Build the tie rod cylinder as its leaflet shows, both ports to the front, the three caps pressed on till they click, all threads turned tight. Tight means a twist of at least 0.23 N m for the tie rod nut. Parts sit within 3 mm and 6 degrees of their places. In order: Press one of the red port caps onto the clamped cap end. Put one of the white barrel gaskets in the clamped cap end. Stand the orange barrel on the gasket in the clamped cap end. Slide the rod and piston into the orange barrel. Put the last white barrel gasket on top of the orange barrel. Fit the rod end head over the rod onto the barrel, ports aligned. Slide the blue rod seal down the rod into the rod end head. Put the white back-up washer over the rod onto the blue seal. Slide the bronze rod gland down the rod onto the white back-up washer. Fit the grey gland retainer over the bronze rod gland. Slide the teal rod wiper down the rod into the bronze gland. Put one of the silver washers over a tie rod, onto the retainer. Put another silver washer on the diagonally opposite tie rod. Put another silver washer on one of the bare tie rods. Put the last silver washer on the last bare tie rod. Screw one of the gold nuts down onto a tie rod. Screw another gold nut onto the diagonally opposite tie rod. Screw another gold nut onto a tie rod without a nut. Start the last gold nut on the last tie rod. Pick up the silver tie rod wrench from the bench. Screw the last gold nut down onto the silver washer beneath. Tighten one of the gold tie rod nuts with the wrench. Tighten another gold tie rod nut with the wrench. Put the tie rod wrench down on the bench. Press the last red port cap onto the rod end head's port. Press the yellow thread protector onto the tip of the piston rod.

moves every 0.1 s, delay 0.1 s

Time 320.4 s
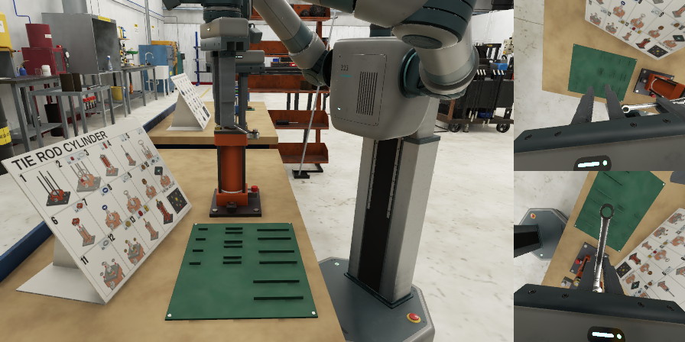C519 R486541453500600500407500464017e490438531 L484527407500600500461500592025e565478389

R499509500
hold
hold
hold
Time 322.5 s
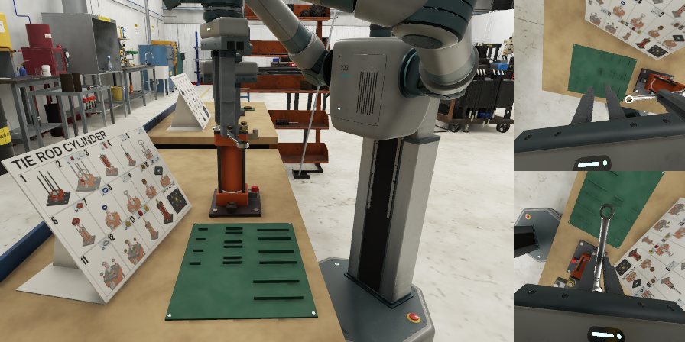C519 R482544458500600500406500465017e487439535 L484526407500600500461500592025e565478389

R491499500501513500500
R487499499501518500500
R485499499501519500500
R489499500500515501500
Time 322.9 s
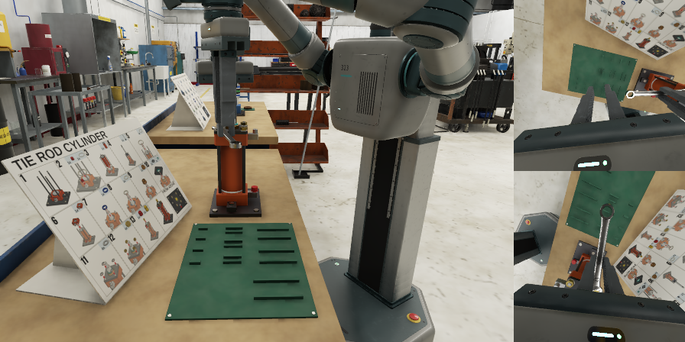C519 R479544457500600500403500477017e487439534 L484527407500600500461500592025e565478389

hold
hold
hold
hold
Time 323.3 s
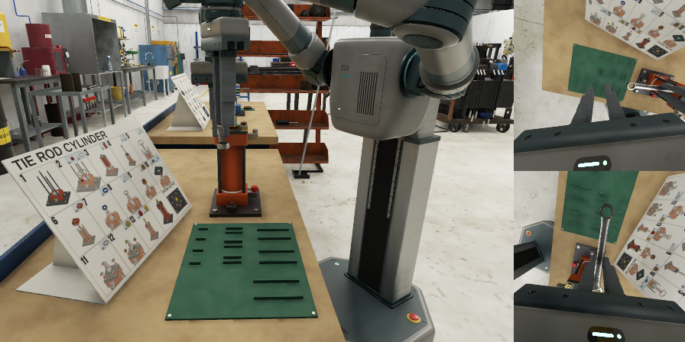C519 R477544456500600500401500487017e488439533 L484526407500600500461500592025e565478389

R502499503500498500500
R505499503500495500500
R507499500
R508499496
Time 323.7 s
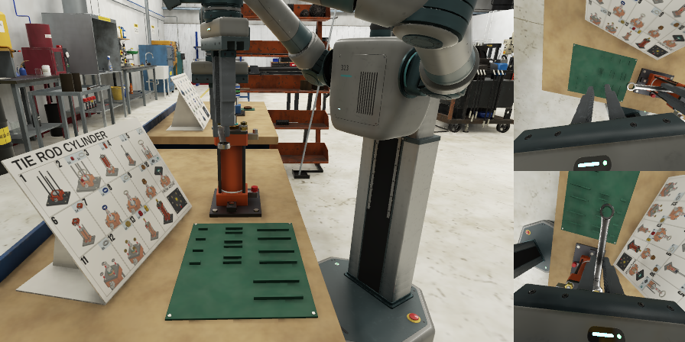C519 R477544456500600500401500483017e488439533 L484526407500600500461500592025e565478389

R508498492
R508496489500499500500
R505485493500495500500
R501473498500489500500
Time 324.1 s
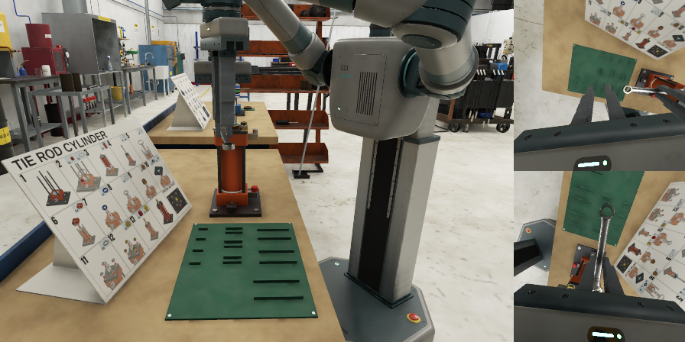C519 R479543454500600500402500481017e489439531 L484527407500600500461500592025e565478389

R495468506500475500500
R490471511500462500500
R486477515500450500500
R484481517500443500500
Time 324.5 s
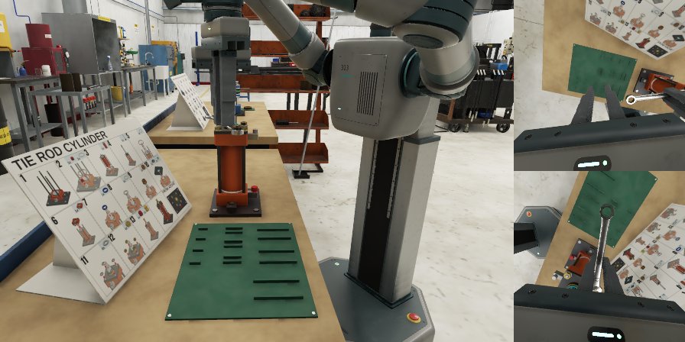C519 R478535455500600500411500455017e487438534 L484526407500600500461500592025e565478389

R483483518500440500500
R482483518500438500500
R483483519500438500500
R483483519500437500500
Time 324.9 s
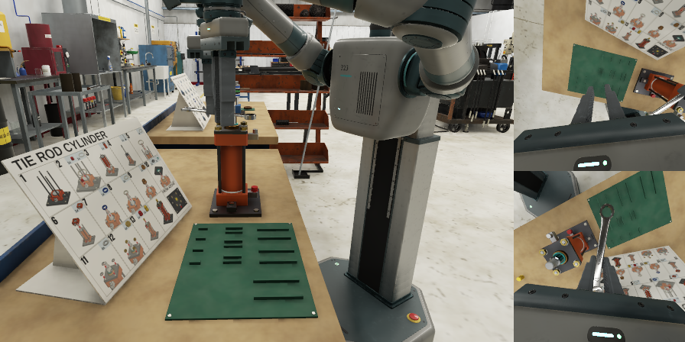C519 R472529461500600500464500407017e478444544 L484526407500600500461500592025e565478389

R483484519500437500500e480517520
R482485518500437500500e482516518
R482487518500438500500
R483491518500438500500
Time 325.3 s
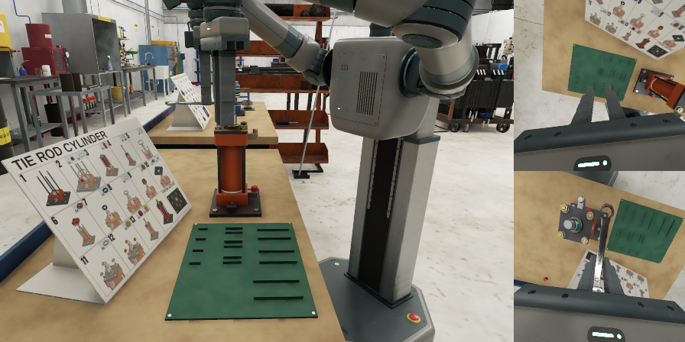C519 R466525466500600500531500405017e472449551 L484526407500600500461500592025e565478389

R483495518500437500500
R483499518500437500500
R483503518500437500500
R483507518500437500500e485523514
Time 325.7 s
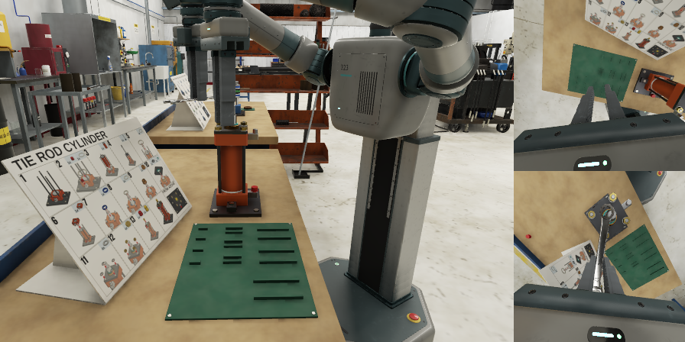C519 R461524471500600500579500439017e468453556 L484526407500600500461500592025e565478389

R483511519500437500500
R483513518500437500500
R484514518500438500500
R483515518500438500500
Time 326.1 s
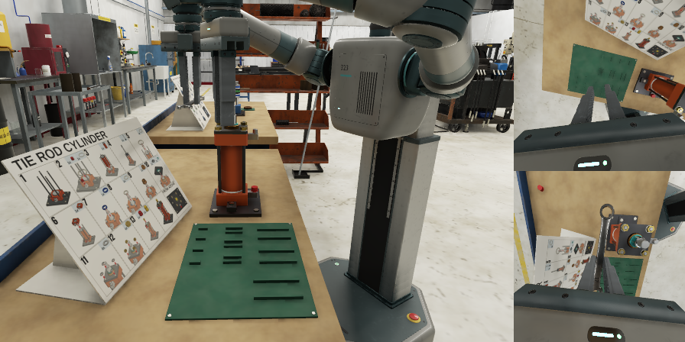C519 R455528477500600500599500511017e462463562 L484526407500600500461500592025e565478389

R483516518500438500500e488525513
R483516518500438500500e489524513
R484517517500440500500e491521512
R486520516500444501500e491523511
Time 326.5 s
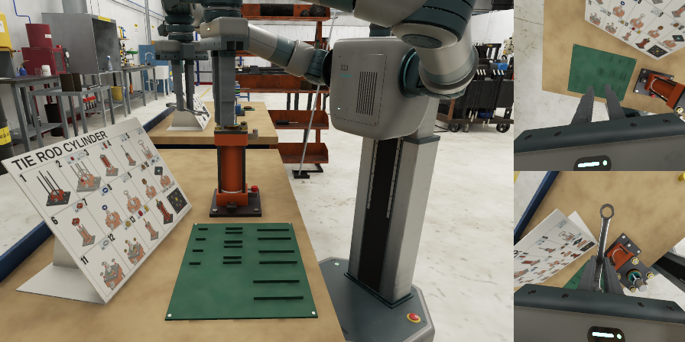C519 R450533482500600500577500564017e459468566 L484526407500600500461500592025e565478389

R489526513500456501500
R493531509500470501500
R496525505501483500500
hold
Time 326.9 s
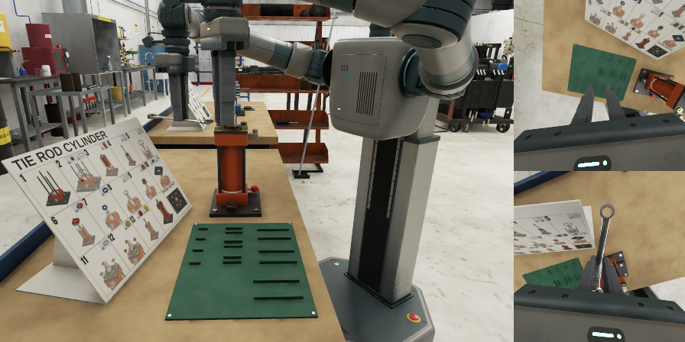C519 R446541486500600500540500592017e456475570 L484526407500600500461500592025e565478389

R500505501500497500500
hold
hold
hold
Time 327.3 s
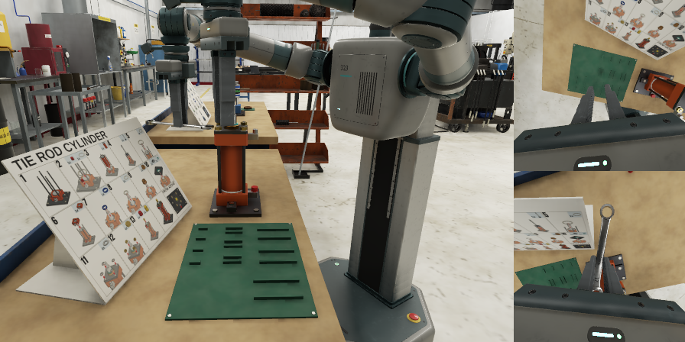C519 R446544486500600500535500593017e455478571 L484526407500600500461500592025e565478389

R502498500
R504498500500499500500
R506498499
R509499500
R511499500
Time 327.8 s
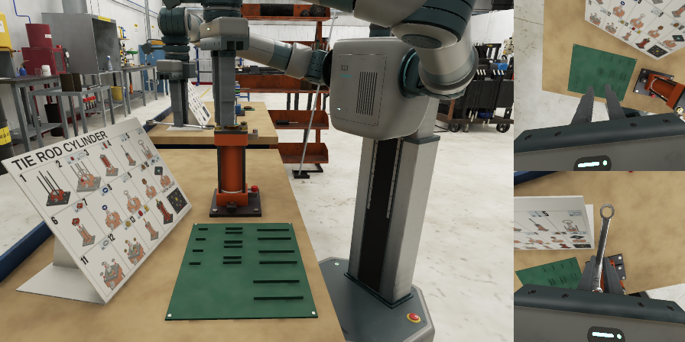C519 R447544486500600500535500594017e455478571 L484526407500600500461500592025e565478389

R512499500
R513499500
R515499500
R512498500
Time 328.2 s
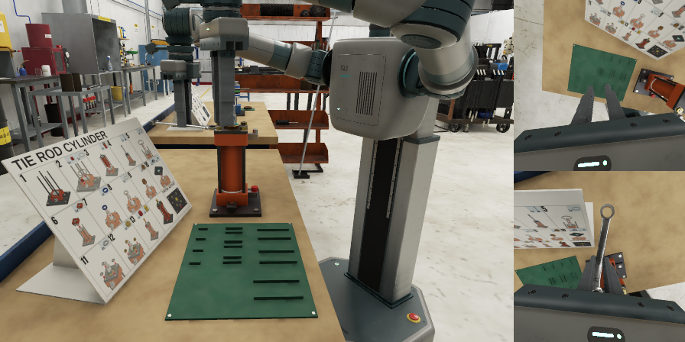C519 R450544485500600500535500594017e455477571 L484527407500600500461500592025e565478389

R509498502500501500500
R508499509500510500500
R509499516500521500500
R512499522500529500500
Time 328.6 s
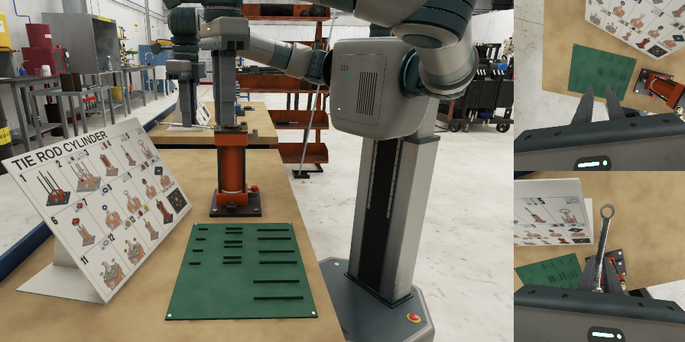C519 R452544486499600500540501592017e455477572 L484526407500600500461500592025e565478389

R515498524500533500500e502491519
R518498523500535499500
R519498522500534499500
R516499516501525499500
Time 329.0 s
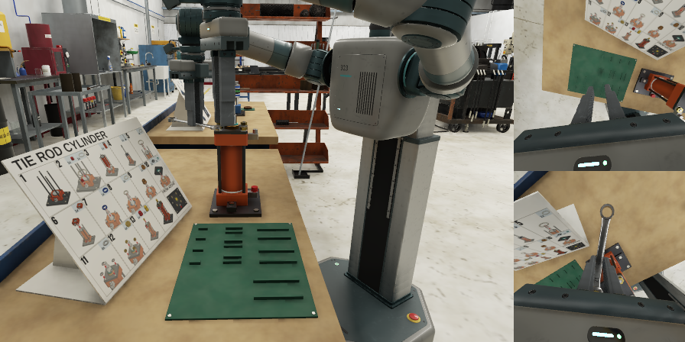C519 R456544492499600499566501575017e456475578 L484526407500600500461500592025e565478389

R511499510501515499500
hold
R504499504
hold
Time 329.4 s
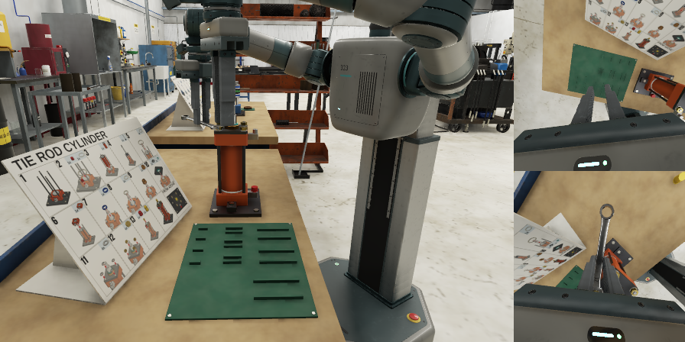C519 R459544495499600499580502560017e456473581 L484526407500600500461500592025e565478389

hold
R500499501501498499500
R498499500501495499500
R494499502
R492499505
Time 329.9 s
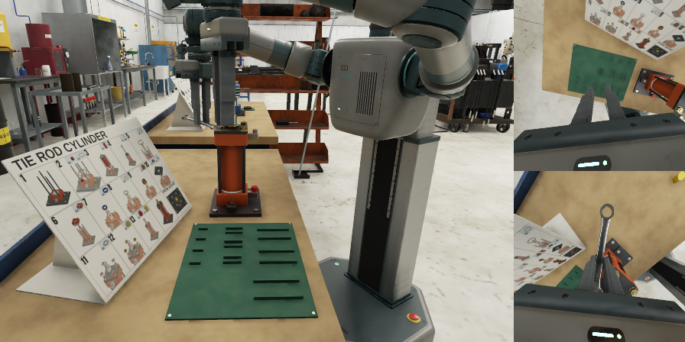C519 R459544495499600500580501560017e456473581 L484526407500600500461500592025e565478389

R490499507
R489497509
R491487512500500500500
R492477517500503500500
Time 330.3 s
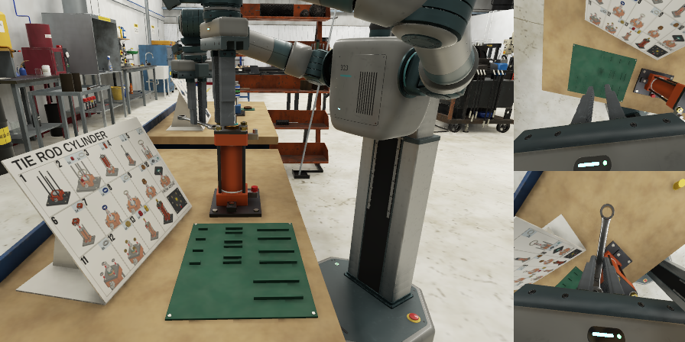C519 R456544497500600500578500562017e456474582 L484526407500600500461500592025e565478389

R489476533500508500500
R484484550500513500500e506498546
R480501565500517500500e507507560
R478516574500518500500e508517565
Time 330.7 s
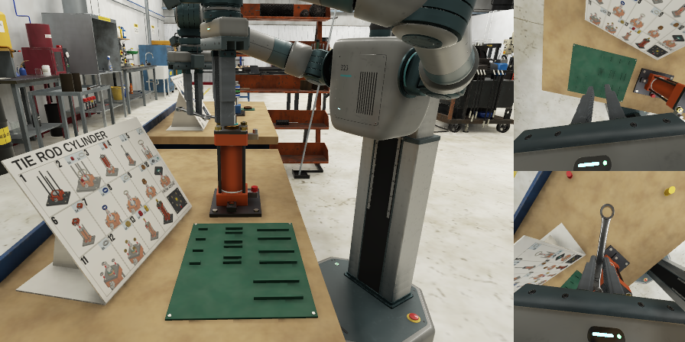C519 R452538505500600500582500557017e457473590 L484526407500600500461500592025e565478389

R477529576500519500500e510524567
R477537575501519500500
R478541573501519500500
R478543572501519500500
